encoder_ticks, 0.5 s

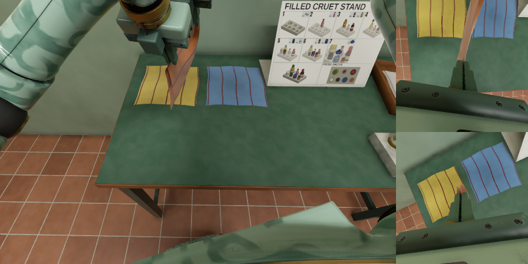R joints 121 15 -109 70 -126 97 -127, 660 -144 1099, 44 -25 -86, -48 -88 1, 2. L joints 88 3 -57 96 110 -137 100, 503 -52 1099, 37 -21 -91, -48 -87 1, 2. Torso joints 303. Base. Head -15 56. Camera 149 -17 1326, 54 -15 -83, -26 -97 0
3420,2224,808,2849,617,3157,603,2,3044,2084,1394,3142,3303,494,3188,2,303,0,0,2048,1877,2685

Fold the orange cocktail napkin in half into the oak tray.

3420,2225,808,2849,616,3157,604,1,3045,2084,1393,3142,3305,494,3189,0,303,-15,-82,2045,1878,2685
